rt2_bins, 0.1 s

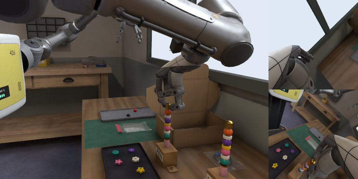R 659 -194 160, 0 0 -100, -44 90 0, 8, tips 17 34 122, 19 68 123, 7 49 68, -11 47 60. L 549 460 338, 0 0 -100, -100 0 0, 104, tips 9 10 133, 25 -112 135, 6 -113 135, -11 -113 131. Camera 559 -678 323, 2 97 -23, 100 -2 0

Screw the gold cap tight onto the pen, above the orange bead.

0 128 128 128 129 129 170 236 128 128 128 128 128 128 128 127 130 128 129 128 128 128 128 128 128 128 0 128 128 128 128 128 128 128 128 128 128 128 128
